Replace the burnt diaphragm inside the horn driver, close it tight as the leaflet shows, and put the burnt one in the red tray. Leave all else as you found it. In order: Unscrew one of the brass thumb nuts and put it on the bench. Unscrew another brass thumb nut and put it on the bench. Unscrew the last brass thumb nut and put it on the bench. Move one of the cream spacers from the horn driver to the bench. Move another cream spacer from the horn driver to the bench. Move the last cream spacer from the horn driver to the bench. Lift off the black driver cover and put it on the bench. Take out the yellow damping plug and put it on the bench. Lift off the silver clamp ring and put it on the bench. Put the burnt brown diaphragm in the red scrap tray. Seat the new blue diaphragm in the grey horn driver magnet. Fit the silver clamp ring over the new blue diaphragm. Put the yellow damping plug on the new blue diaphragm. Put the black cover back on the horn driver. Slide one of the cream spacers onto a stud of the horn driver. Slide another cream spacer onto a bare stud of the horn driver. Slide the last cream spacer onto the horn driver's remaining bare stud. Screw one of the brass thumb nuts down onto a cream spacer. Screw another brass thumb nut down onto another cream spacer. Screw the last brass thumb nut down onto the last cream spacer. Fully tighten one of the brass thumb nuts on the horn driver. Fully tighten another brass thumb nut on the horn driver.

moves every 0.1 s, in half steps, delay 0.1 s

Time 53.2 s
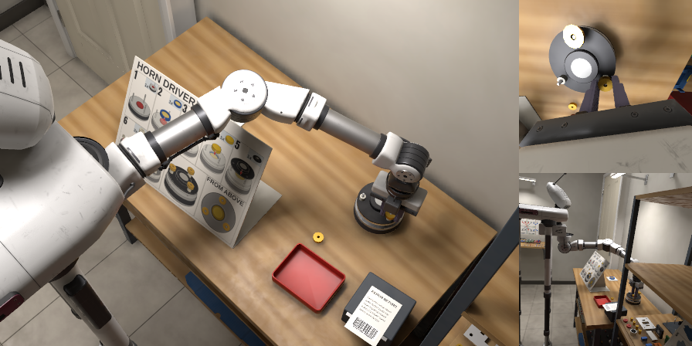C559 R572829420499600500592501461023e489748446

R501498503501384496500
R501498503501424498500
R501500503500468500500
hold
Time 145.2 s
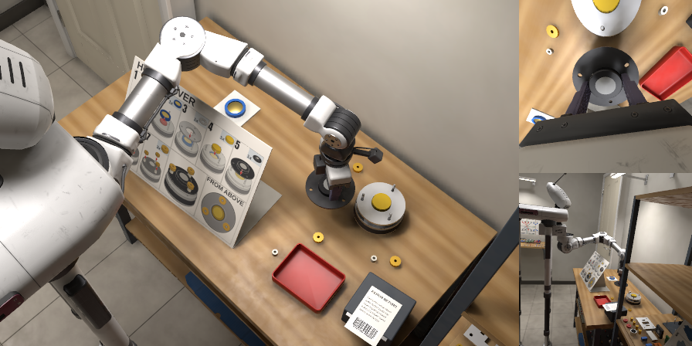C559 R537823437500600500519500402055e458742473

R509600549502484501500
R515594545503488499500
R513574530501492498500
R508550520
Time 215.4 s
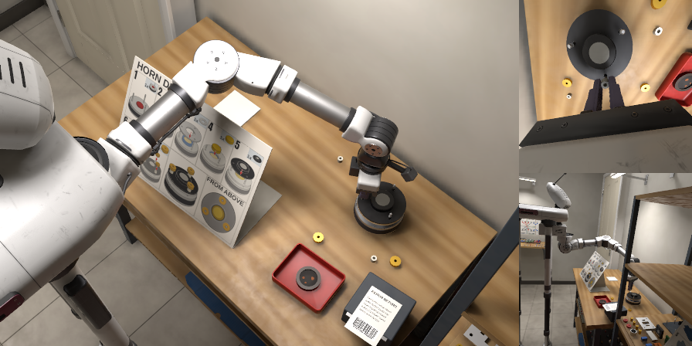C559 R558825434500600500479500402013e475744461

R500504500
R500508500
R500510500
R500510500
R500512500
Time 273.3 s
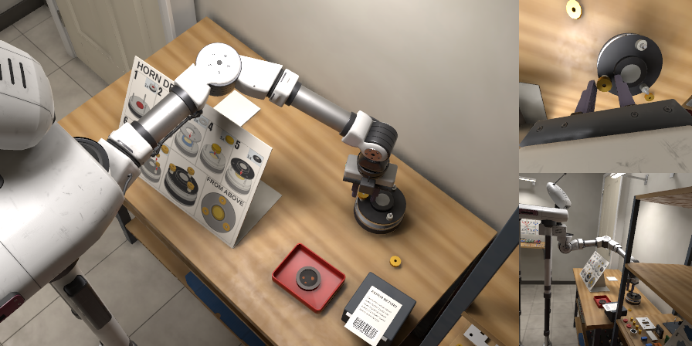C559 R558829434500600500600500494033e476743460

R500500500500452500500
hold
hold
R502500501500532500500
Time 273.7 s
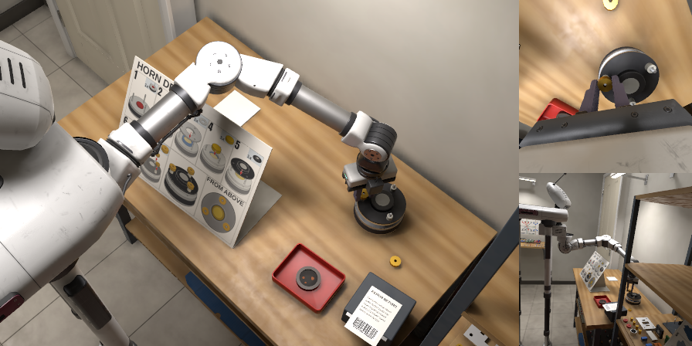C559 R558829434500600501597500526023e476743460

R502500501500580500500
R502500501499616502500
R502500501499628502500
R502500501499630502500
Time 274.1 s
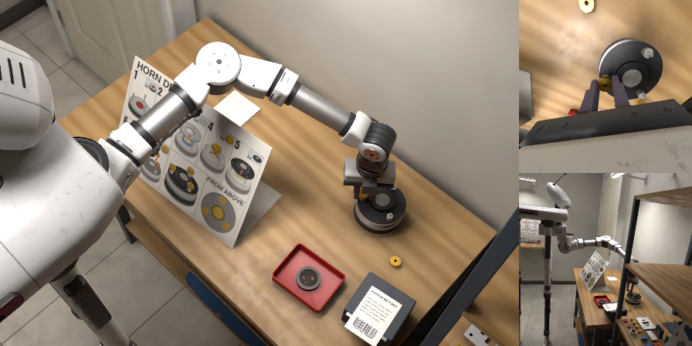C559 R558829434500600500596500470023e476745461

R503500499500630500500
R504500499500630500500
R504500499499630502500
R504500499499630502500
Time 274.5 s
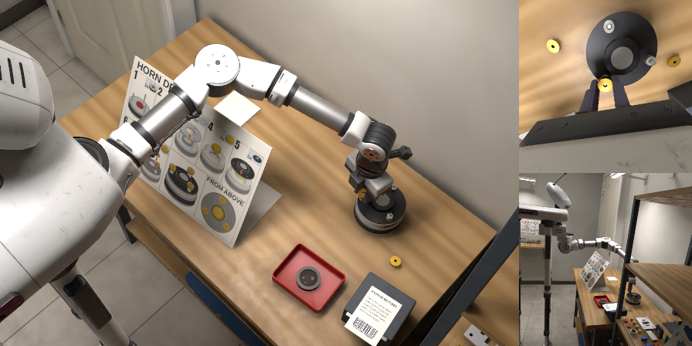C559 R558829434500600500537500407023e475748462

R505500497500630500500
R505500497498630499500
R505500497497630501500
R503500497497630501500
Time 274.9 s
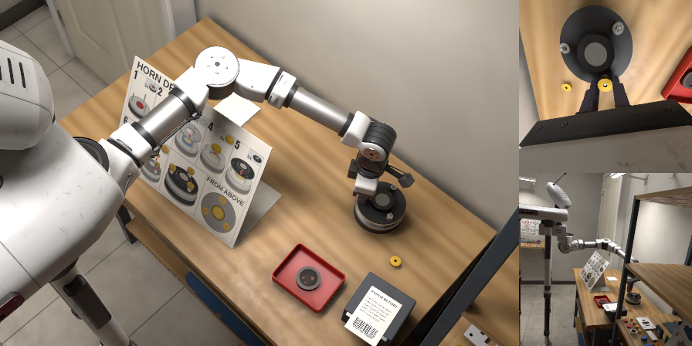C559 R558829434500600500461500408023e475750463

R504500495500630500500
R504500495498630499500
R504500495497630501500
R504500495499630502500
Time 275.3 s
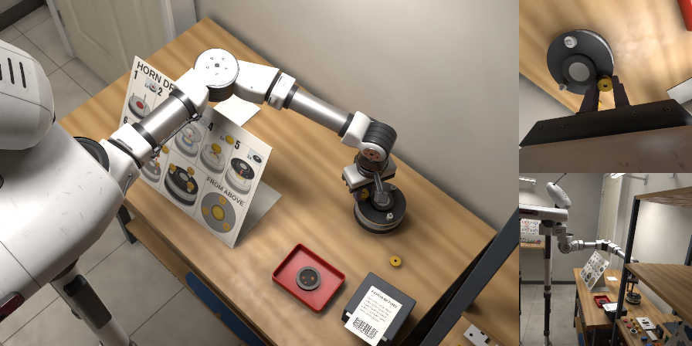C559 R558829434500600500404500472023e475753464

R502500494499630502500
R502500494499630502500
R502500494499630502500
R501500496499630502500
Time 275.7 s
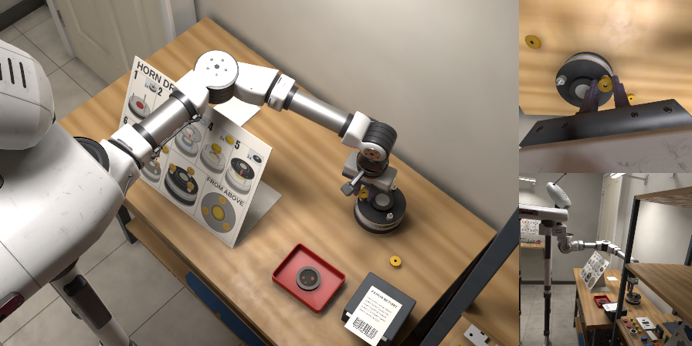C559 R558829434500600501425500566023e475755464

R501500496499630502500
R501500496499600502500
R501500496499552502500
hold
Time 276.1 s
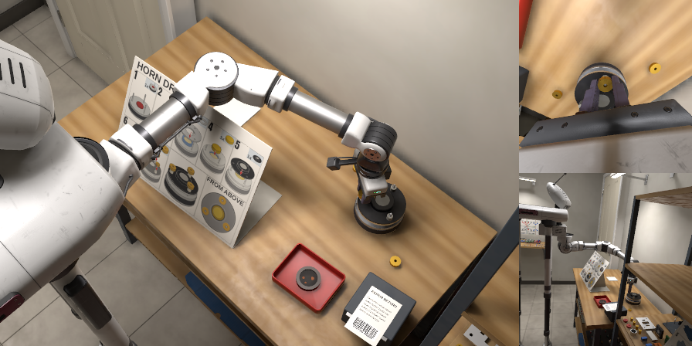C559 R558829434500600500487500599023e474756464

hold
R500500500500500500500
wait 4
R500500500500500500509
hold
hold
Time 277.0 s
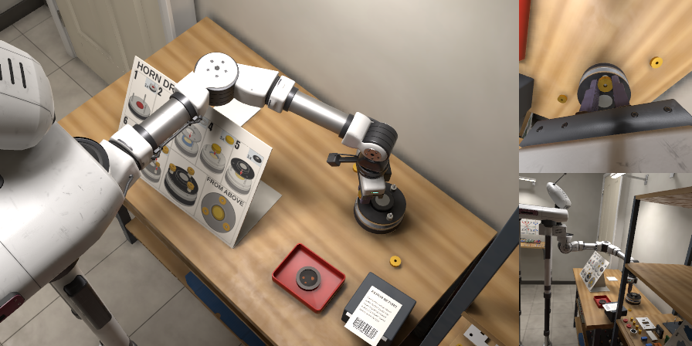C559 R558829434500600500493500600023e475756464

hold
hold
hold
R501500498500480500500
R501500498498436499500
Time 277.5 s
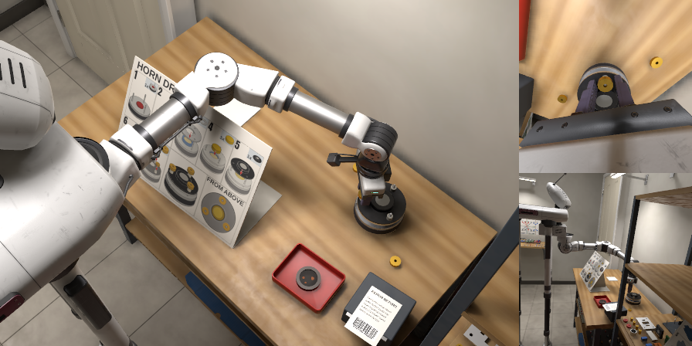C559 R558829434500600500492500600032e475756464

R501500498499398497500
R500500500501380498500
R501500498501378498500
R501500498501376498500
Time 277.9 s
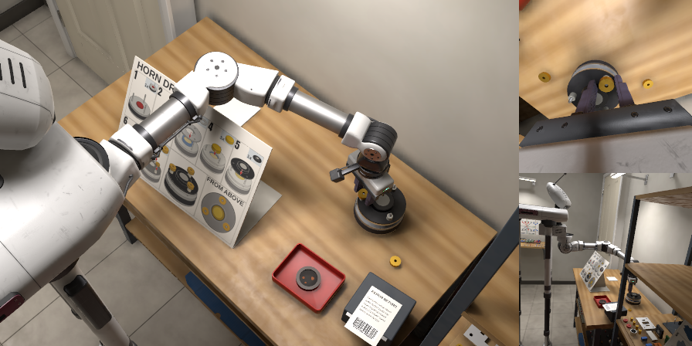C559 R558829434500600500430500571032e475755464

R500500500500378500500
R500500500500378500500
R500500500499378497500
R500500500501376498500
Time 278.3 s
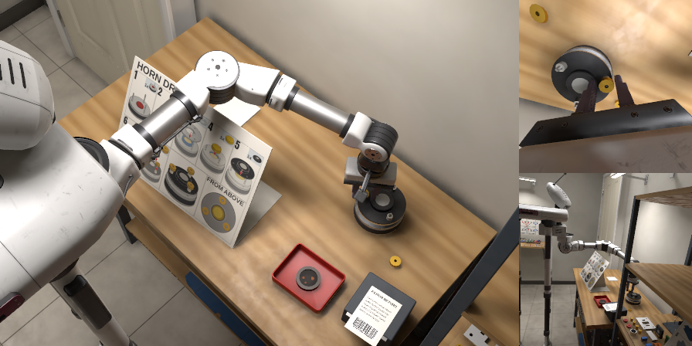C559 R558829434499600500400499494032e475753463

R499500502501376498500
R500500500501378498500
R500500500499378497500
R500498500499378497500
